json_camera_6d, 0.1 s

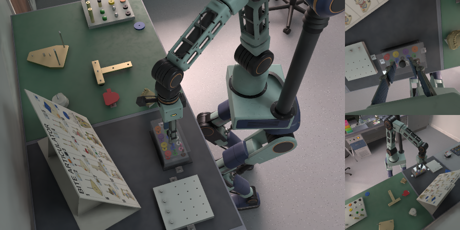R -9 53 1252, 2 58 81, -31 -77 56, 45. Base. Camera 1138, -1 -59 -80
{"arm": {"position": [-0.009, 0.053, 1.252], "rotation": [-0.950, 0.261, -0.170, -0.311, -0.769, 0.559], "gripper": 0.045}, "base": [0.000, 0.000, 0.000]}

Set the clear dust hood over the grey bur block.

{"arm": {"position": [-0.009, 0.039, 1.233], "rotation": [-0.950, 0.261, -0.170, -0.311, -0.768, 0.559], "gripper": 0.045}, "base": [0.000, 0.000, 0.000]}
